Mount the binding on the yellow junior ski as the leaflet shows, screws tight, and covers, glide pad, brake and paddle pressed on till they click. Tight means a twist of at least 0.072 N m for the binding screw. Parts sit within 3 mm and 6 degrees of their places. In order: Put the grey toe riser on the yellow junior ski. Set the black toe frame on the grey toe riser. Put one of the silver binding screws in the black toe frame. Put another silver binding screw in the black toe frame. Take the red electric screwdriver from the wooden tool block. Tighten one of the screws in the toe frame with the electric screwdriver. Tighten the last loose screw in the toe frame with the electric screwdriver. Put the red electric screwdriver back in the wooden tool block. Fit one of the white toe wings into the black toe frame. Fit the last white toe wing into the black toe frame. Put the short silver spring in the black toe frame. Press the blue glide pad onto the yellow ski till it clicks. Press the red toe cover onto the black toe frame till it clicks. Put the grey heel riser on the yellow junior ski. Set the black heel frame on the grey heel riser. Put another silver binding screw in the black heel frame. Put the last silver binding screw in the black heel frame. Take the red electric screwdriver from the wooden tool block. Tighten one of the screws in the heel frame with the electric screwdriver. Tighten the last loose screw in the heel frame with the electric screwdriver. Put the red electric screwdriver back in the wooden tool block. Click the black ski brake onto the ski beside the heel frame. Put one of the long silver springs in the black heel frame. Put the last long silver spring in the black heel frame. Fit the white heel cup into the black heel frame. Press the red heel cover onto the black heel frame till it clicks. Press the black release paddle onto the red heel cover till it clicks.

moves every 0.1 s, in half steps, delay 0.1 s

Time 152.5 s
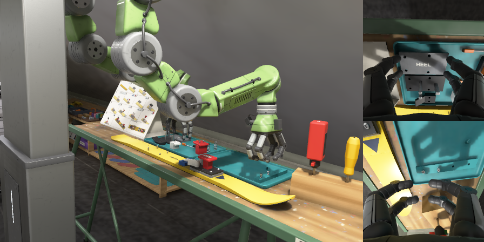C511 R569576488506599488584501555026t518475630i518517631m482517631r482483631e498527460 L501587614500600500564500423094t518555647i518445647m482445647r482555647e446511560

Rt500508496i500486493m500486493r500514493 L498508498
Rt500503500i500500501m500500501r500500501 L498508500
Rt500505501i500503502m500503502r500497502 L496508499
L498498500
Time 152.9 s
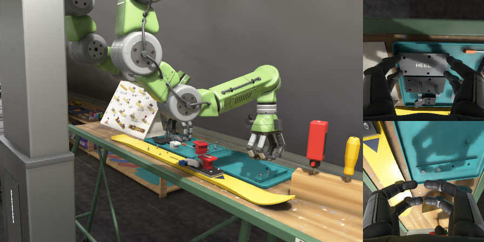C511 R569576488506599488584501555009t518483628i518508627m482508627r482492627e498527460 L501589614500600500564500424094t518555647i518445647m482445647r482555647e447511560

L498498498
hold
hold
hold
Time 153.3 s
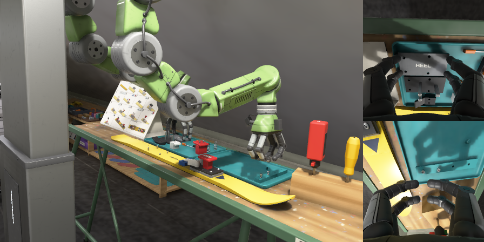C511 R569576488506599488584501555014t518485630i518515630m482514630r482485630e498527460 L501589614500600500564500423094t518555647i518445647m482445647r482555647e447512560

hold
L496502499
L498502498
L501502494
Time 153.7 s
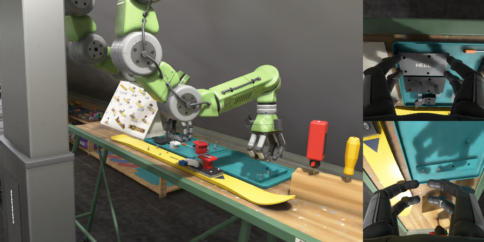C511 R569576488506599488584501555014t518485630i518515630m482514630r482485630e498527460 L501589614500600500564500423094t518555647i518445647m482445647r482555647e447512560

L504502491
L506502489
L507502487
L509500485
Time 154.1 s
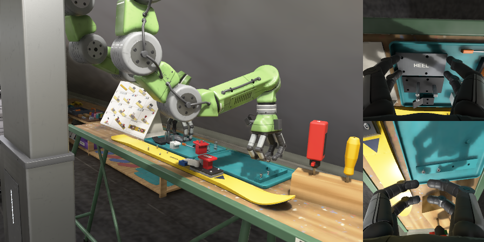C511 R569576488506599488584501555014t518485630i518515630m482514630r482485630e498527460 L502589612500600500564500423096t518555647i518443646m482443646r482555647e447512559

L507500487
L504498491i500503501m500503501
hold
L498494498m500503501
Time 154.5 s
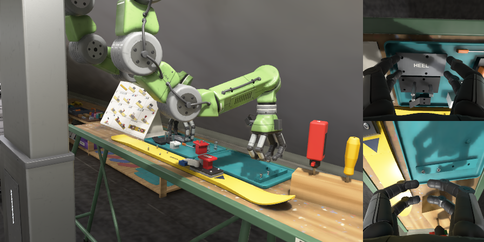C511 R569576488506599488584501555014t518485630i518515630m482514630r482485630e498527460 L504589610500600500564500423095t518555647i518444647m482444647r482555647e448512558

Li500503500m500503500
hold
L498496500i500500499m500501500
Li500499500m500499500
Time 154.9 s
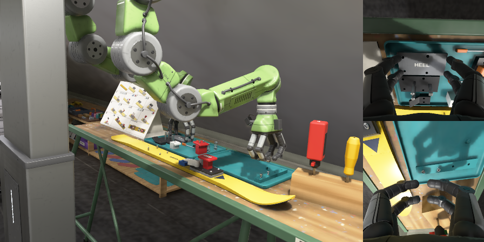C511 R569576488506599488584501555014t518485630i518515630m482514630r482485630e498527460 L504588610500600500564500423092t518555647i518447647m482446647r482555647e447512558

hold
Li500499500
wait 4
L496500499t500505500i500494500m500494500r500505500
L493500503t500509500i500490500m500490500r500509500
L493498503
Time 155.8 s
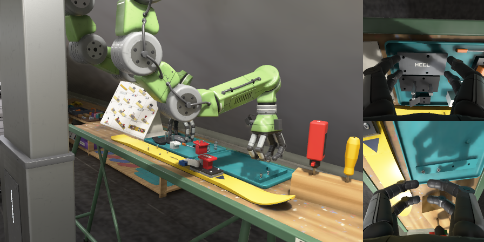C511 R569576488506599488584501555014t518485630i518515630m482514630r482485630e498527460 L503588611500600500564500423099t518558647i518442647m482443647r482557647e447512558

L496498501t500505500
hold
Lr500501500
L498500500
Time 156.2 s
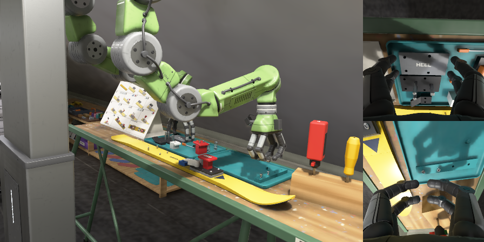C511 R569576488506599488584501555014t518485630i518515630m482514630r482485630e498527460 L503588611500600500564500423113t518564647i518436647m482436647r482564647e447512559

L498504500
L498508498
L498510498
L498510498
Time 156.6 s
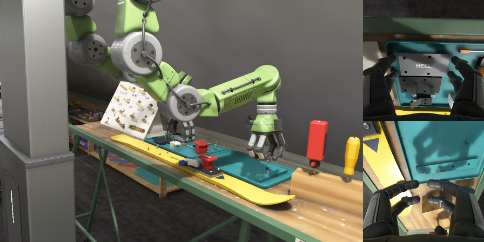C511 R569576488506599488584501555014t518485630i518515630m482514630r482485630e498527460 L503589611500600500564500423113t518565647i518436647m482436647r482564647e447512559

L498508500
L498498500
hold
hold
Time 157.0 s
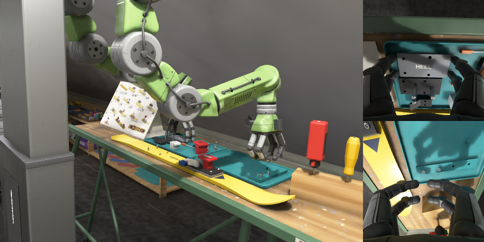C511 R569576488506599488584501555014t518485630i518515630m482514630r482485630e498527460 L503590611500600500564500424113t518565647i518436647m482436647r482565647e448512559

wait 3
Lt500499500i500501500
L498500500t500495500i500505500m500504500r500495500
L498502500
Lt500497500i500505500m500505500r500495500
